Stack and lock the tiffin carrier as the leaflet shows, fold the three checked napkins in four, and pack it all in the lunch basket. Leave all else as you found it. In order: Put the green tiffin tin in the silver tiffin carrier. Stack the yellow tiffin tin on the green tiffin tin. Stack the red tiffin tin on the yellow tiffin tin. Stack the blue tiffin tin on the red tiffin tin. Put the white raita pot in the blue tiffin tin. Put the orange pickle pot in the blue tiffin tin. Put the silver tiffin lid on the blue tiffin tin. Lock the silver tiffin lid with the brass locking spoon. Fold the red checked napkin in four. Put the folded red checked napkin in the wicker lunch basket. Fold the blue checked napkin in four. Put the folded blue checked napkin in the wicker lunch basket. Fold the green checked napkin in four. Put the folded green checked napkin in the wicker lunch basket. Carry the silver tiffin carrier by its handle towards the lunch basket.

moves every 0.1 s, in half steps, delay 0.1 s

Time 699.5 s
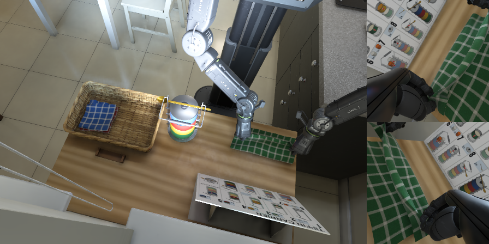C565 R574750356496597524516524404000t513538602i519546604m505546603r492536547l482535543e519669412 L629748338519597517554475580000t513466602i519454605m505454603r492464547l482465543e671636363

R504500519 L505500522496498499500e508504509
R506502526 L508500528496496499500
R508502531500498500500 L511502530497496497500
R507504532 L510502532497496497500
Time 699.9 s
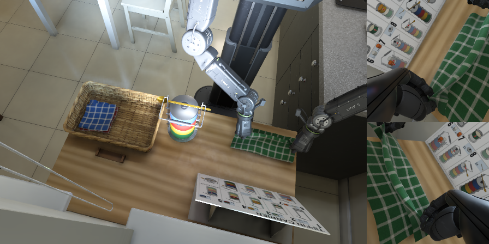C565 R575750358496597524516524404000t513538602i519546604m505546603r492536547l482535543e519670413 L630748341519597515553477581000t513466602i519454605m505454603r492464547l482465543e672637365

R506502526500498500500 L506500526
R506502521500498500500 L504500519
R504502517 L504502517498498499500
R503504515 L506502515
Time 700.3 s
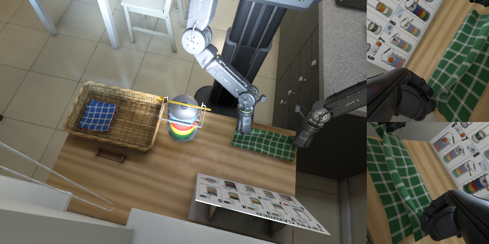C565 R576751363496597524517524405000t513538602i519546604m505546603r492536547l482535543e519671416 L632749346520597514551477583000t513466602i519454605m505454603r492464547l482465543e674638367

R504504519 L504504519496498499500
R506506524500498500500 L506504524
R508506528 L506504526497498500500
R508506528 L508506528498496499500
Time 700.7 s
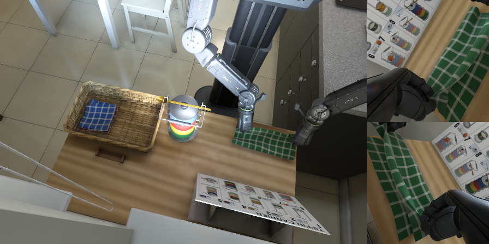C565 R577752366495597524518524405000t513538602i519546604m505546603r492536547l482535543e519671418 L633750348521597513550478584000t513466602i519454605m505454603r492464547l482465543e676639369

R506506524498498499500 L506506524498496499500
R504504519 L504504519
hold
hold
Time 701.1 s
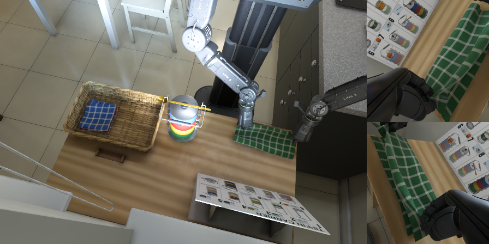C565 R579753370496597524519524405000t513538602i519546604m504546603r492536547l482535543e519672420 L634751352521597513549479585000t513466602i519454605m505454603r492464547l482465543e677640372

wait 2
R499500502
R500502503 L500500503
R500504503 L499502504
R500506506 L500506506
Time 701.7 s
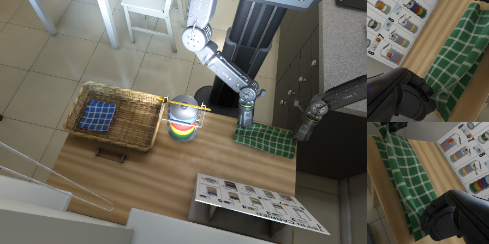C565 R579753370496597524519524405000t513538602i519546604m505546603r492536547l482535543e519672420 L634751353521597513549479585000t513466602i519454605m505454603r492464547l482465543e677640372

R499508507 L499508507
R499510507 L499510507
R499512507 L499512507
R499510507 L499510507
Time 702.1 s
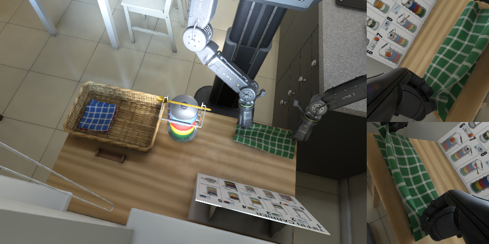C565 R579755371496597524519524405000t513538602i519546604m505546603r492536547l482535543e520672421 L634752354521597513549479585000t513466602i519454605m505454603r492464547l482465543e677641373

R500508506 L500508506
R500508503 L500506503
R498508499 L498508499
R497508497 L497508495
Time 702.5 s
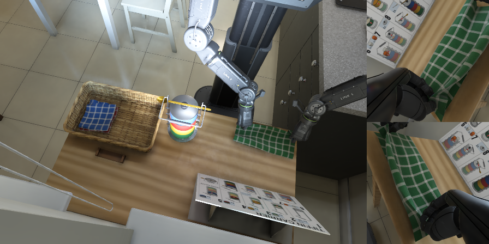C565 R579757372496597524519524405000t513538602i519546604m504546603r492536547l482535543e521673421 L635754354521597513549479585000t513466602i519454605m505454603r492464547l482465543e676643373

R497506495 L495508493
R497506495 L496508492497500500500
R496506492496500499500 L496506489496500502500e491506495
R496504492493500499500 L498504487496500502500
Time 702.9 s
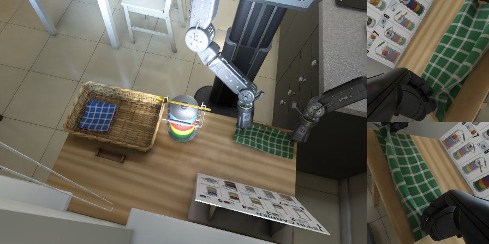C565 R579758370496597524519524405000t513538602i519546604m505546603r492536547l482535543e522672420 L634756353521597512549479585000t513466602i519454605m505454603r492464547l482465543e674644373

R495504490490500499500e500500494 L496504486495500503500
R495504493 L495504488
R497504495493500499500 L496504492496500502500
R498504496 L497504495496500502500
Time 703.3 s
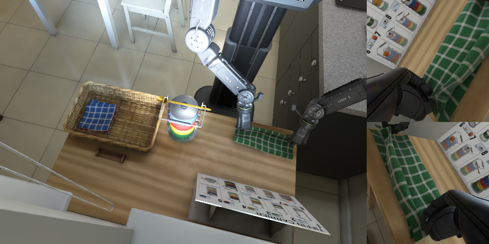C565 R578759369496598519519520404000t513538602i519546604m505546603r492536547l482535543e522672420 L634757350519598510549482585000t513466602i519454605m505454603r492464547l482465543e674645373

R498504496496498499500 L497504495496500502500
R497504497496498499500 L498506493495500503500
R495504496494498498500 L498506490493500502500
R497504497494498498500 L498506493
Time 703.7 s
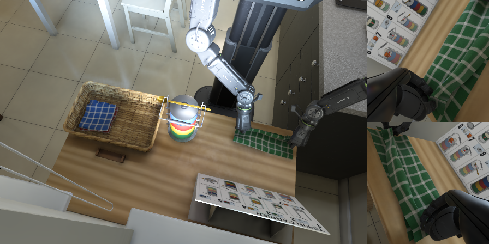C565 R578760367496599517520517403000t513538602i519546604m504546603r492536547l482535543e523672420 L633758349518598507549485586000t513466602i519454605m505454603r492464547l482465543e673646374

R497504497 L497504495496500502500
R498502499496498499500
hold
L499500502
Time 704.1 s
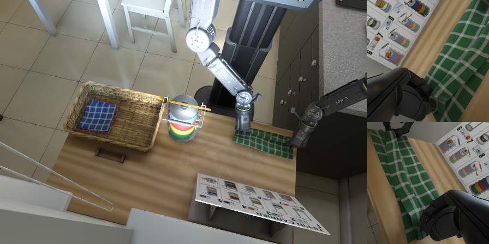C565 R578761367497599514521514403000t513538602i519546604m504546603r492536547l482535543e523673420 L633759347517598505549487586000t513465602i519454605m505454603r492464547l482465543e673647375

R499500502
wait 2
R498494499 L497494500
R495490496500502500500 L497488497
R495482493 L497482495499502502500
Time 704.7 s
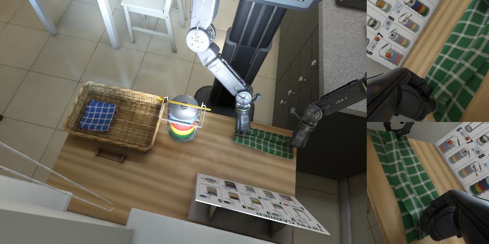C565 R578761366497599513521514403000t513538602i519546604m504546603r492536547l482535543e523673420 L633759347517599505549487586000t513465602i519454605m505454603r492464547l482465543e673648375

R495476490497504500500 L497478495
R496472489497504500500 L497474495502504501500
R495474488 L497474495
R495478490498504499500 L495476493502504501500
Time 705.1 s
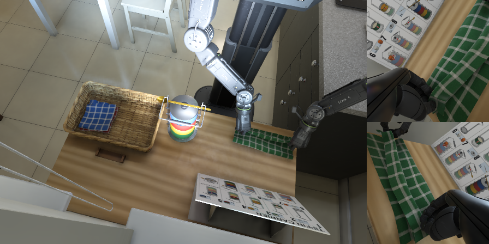C565 R577757365497599512519513403000t513538602i519546604m504546603r492536547l482535543e521672420 L632756346516599505551488585000t513465602i519454605m505454603r492464547l482465543e674645374

R495482490 L495482493
R495484488497504500500 L495484490499502502500
R491482482494504500500 L492484488497502503500
R489476473490508499500 L491478479496504507500
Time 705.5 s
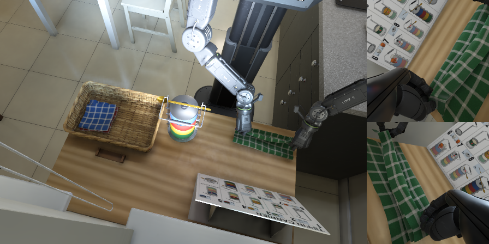C565 R577754362498599512517512402000t513538602i519546604m504546603r492536547l482535543e519672420 L632753344515599505552488584000t513465602i519454605m505454603r492464547l482465543e676643372

R486470464488510498500 L488474471495504509500
R484468457487510497500 L486470467494506508500
R482468456487510497500 L486470467494506508500e502484488
R484472463488510498500 L488474471495504506500
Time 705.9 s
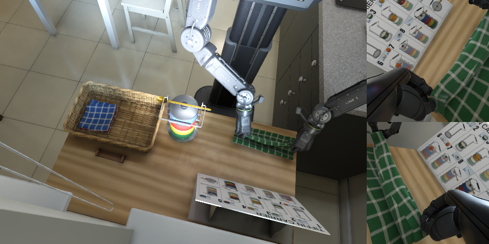C565 R575750356499600506512506401000t513538602i519546604m504546603r492536547l482535543e518672419 L630749340511599502555492583000t513465602i519454605m505454603r492464547l482465543e677641372

R488478471490508499500 L490480478496504507500
R489486475e498496487 L491488482
R489492475494504500500e500496482 L493494481498504506500
R489498467496504499500 L489500473498504506500
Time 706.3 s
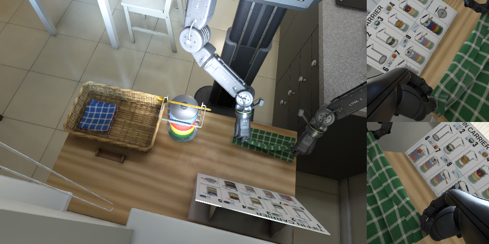C565 R573746350500600500508500400000t513538602i519546604m504546603r492536547l482535543e517671418 L628745335507600499557496582000t513465602i519454605m505454603r492464547l482465543e677639371

R486500457496506499500 L487504466496506507500
R484500450494506500500 L484504463496506507500
R483500449494506500500 L485504461496508507500
R484500457 L487502468496506507500
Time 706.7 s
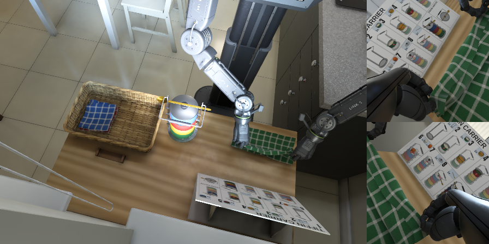C565 R570746343500600498505498400000t513538602i519546604m504546603r492536547l482535543e519670414 L626746329503600498560500580000t513465602i519454605m505454603r492464547l482465543e675641370

R487500466497504500500 L489502475498506506500
R489508467 L489508475
R488518461 L489516473
R488528456 L487522468
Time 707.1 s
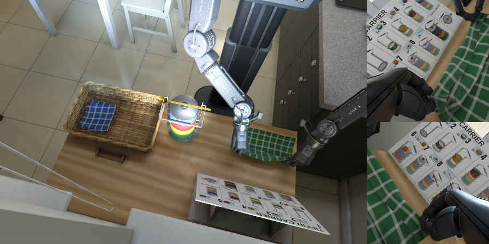C565 R568746335500600496502496400000t513538602i519546604m505546603r492536547l482535543e521669410 L624747323499600496563503578000t513465602i519454605m505454603r492464547l482465543e673643371

R487528460 L489522473
R497520495501496498500 L497514497501496496500
R507510532503494500500 L505504525502492491500
R514506561506492500500 L511496546502488488500
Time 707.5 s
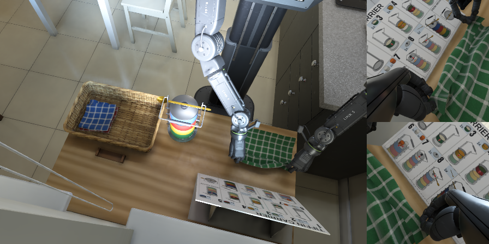C565 R567752329500600497503497400000t513538602i519546604m504546603r492536547l482535543e527667405 L623751319500600497562502579000t513465602i519454605m505454603r492464547l482465543e668646370

R516504571507492501500e471514531 L516494553504488485500e510470479
R520504569513492500500 L517496551507490485500e504470477
R521502562517492501500 L517498545510492485500
R522502558521490502500 L516498543512494486500
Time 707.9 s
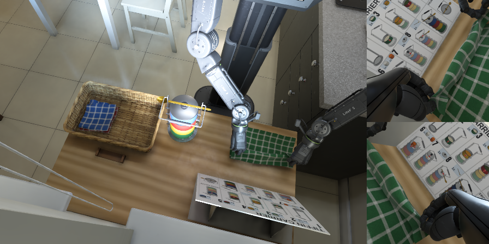C565 R569752340500600500507500400000t513538602i519546604m504546603r492536547l482535543e523669410 L625750327507600499557497582000t513465602i519454605m505454603r492464547l482465543e670643367

R520500556523490501500 L518498541513496488500
R517500545517492501500 L513498534511496491500
R511500533513494500500 L509498526506496492500
R508502528510496501500 L508500522505496494500
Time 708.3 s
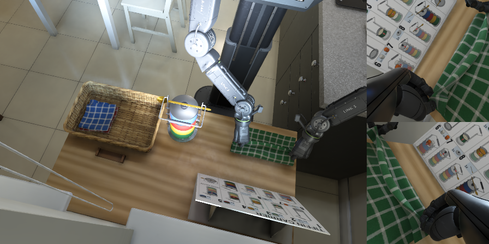C565 R573753349498599512513513402000t513538602i519546604m504546603r492536547l482535543e522669412 L628750334514599506554487583000t513465602i519454605m505454603r492464547l482465543e670639365

R510502529512494502500 L508502522505496494500
R510502532512492502500 L508502525505496494500
R511500533512492502500 L508502525504496493500
R508502531510494501500 L508500522504496493500
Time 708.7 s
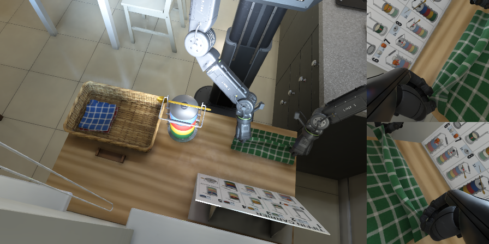C565 R575753354497598519516519403000t513538602i519546604m504546603r492536547l482535543e522670412 L630751338518598510551483584000t513465602i519454605m505454603r492464547l482465543e670639365

R506500524507496501500 L504500517
L501500511503498497500
hold
R500500503
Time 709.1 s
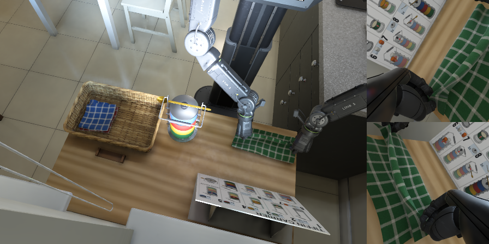C565 R576753358495597523519524405000t513538602i519546604m504546603r492536547l482535543e521670413 L631751341520597512549479585000t513465602i519454605m505454603r492464547l482465543e670638365

hold
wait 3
R499500502 L499500502
R497504503 L499502502
R497508503 L500506503
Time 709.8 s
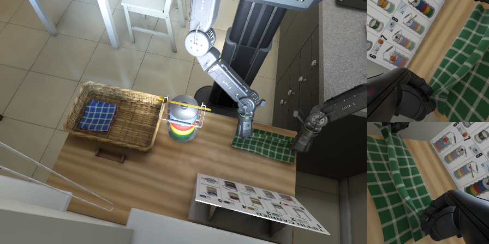C565 R576754359495597523519524405000t513538602i519546604m504546603r492536547l482535543e522670413 L631751341521597512549479585000t513465602i519454605m505454603r492464547l482465543e670638364

R499510504 L500510503
R500510503 L500512503
R500510503 L500512503
R499510502 L500508503
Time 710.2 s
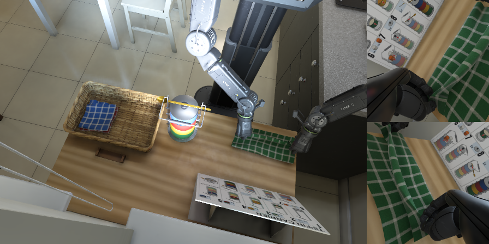C565 R576755359495597524519524405000t513538602i519546604m504546603r492536547l482535543e523670413 L631753341521597512549479585000t513465602i519454605m505454603r492464547l482465543e669640365

R499508502 L499506502e491504498
R497506500 L497506500e490504497
R497506497 L497508497e488506495
R497508497 L498508496
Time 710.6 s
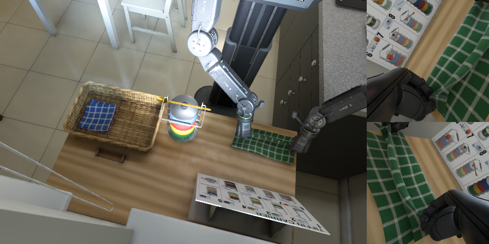C565 R577757359495597524519524405000t513538602i519546604m504546603r492536547l482535543e524670413 L631754341521597512549479585000t513465602i519454605m505454603r492464547l482465543e668641365

R498508496 L497508495
R498506496 L497506495497500500500
R497504495496500499500 L496506492496500502500
R497504495 L498506490495500503500
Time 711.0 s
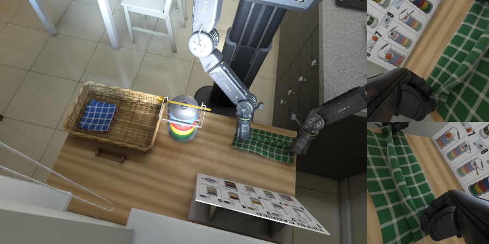C565 R576759358495597524519524405000t513538602i519546604m504546603r492536547l482535543e525670412 L631756340521597512549479585000t513465602i519454605m505454603r492464547l482465543e667642365

R497504495493500499500 L496506492495500503500
R497504495 L498504493
R497504497496498499500 L498504496496500502500
R497504497 L498504496
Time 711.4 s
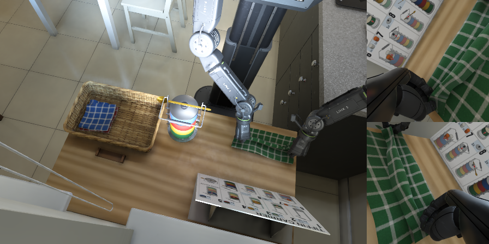C565 R576759356496598520519521404000t513538602i519546604m504546603r492536547l482535543e526670412 L631757338519598509549482585000t513465602i519454605m505454603r492464547l482465543e666644366

R497504500496498499500 L497506497496500502500
R498504499 L497508497
R498504499496498499500 L497508497496500502500
R498504499 L498506496
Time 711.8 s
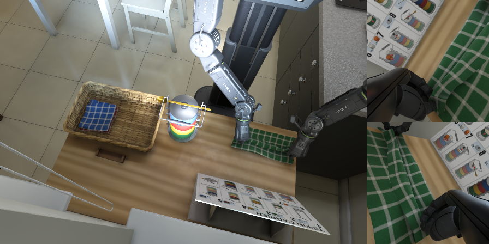C565 R576760356496598519520519404000t513538602i519546604m504546603r492536547l482535543e526670412 L630759337518598508549484586000t513465602i519454605m505454603r492464547l482465543e666645367

R498504499 L498504499497500500500
hold
hold
R499498502
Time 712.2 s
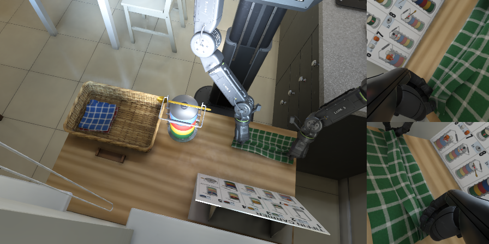C565 R576761355496598517521518404000t513538602i519546604m504546603r492536547l482535543e527670412 L630760336518598506549486586000t513465602i519454605m505454603r492464547l482465543e665647368

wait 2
R499502504 L500502503
R500504506 L499506504
R502506507 L499508507
L501508508
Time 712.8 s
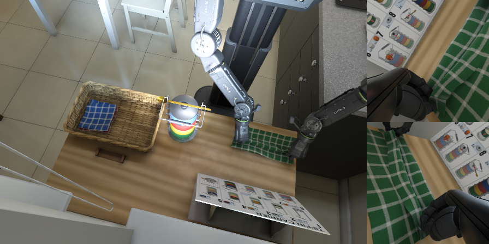C565 R576762355496598517521518404000t513538602i519546604m504546603r492536547l482535543e527670412 L630760336518598506549486586000t513465602i519454605m505454603r492464547l482465543e665647368

R500504506 L501504508
R499502507 L501502508
R501500511 L501500511
R502498513 L504500514
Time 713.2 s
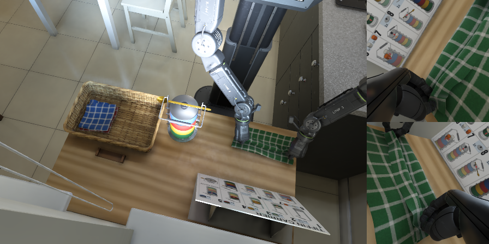C565 R576763356496598517521518404000t513538602i519546604m504545603r492536547l482535543e528670412 L630762337518598506549486586000t513465602i519454605m505454603r492464547l482465543e665648369

R501498514 L504498517
R503500515 L504498517
R503500515 L501498517
R503500515t499497503i501498501m501499502r500498508l501497507e496498502 L503500515
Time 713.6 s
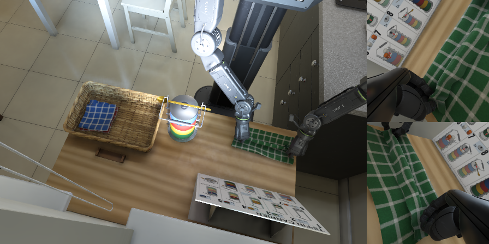C565 R577763358496598517521518404000t513538602i519546604m504545603r492536547l482535543e527671414 L631762340518598506549486586000t513465602i519454605m505454603r492464547l482465543e667648370

R501500514 L504500517
R501500514t500499502i500497501m501498502 L504498517
R503500515t500504500i500495499m500496500l500500502 L504498517
R503498515t500505500i500494499m500495500 L504498517
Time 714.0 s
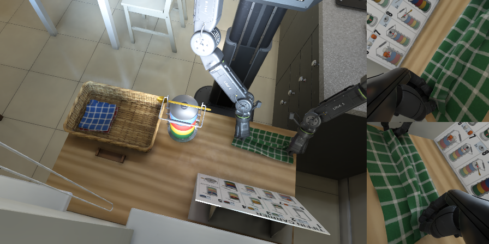C565 R577763360496598517521518404000t513535605i520544606m506545605r492534554l482532549e527671414 L632762342518598506549486586000t513465602i519454605m505454603r492464547l482465543e668649371

R502498513 L503500515
R499498510t500507498i498497499m499496498 L501500511
Rt501514495i497493497m499493496r500500498l500500498
R499500504t501516495m499492496 L499498504
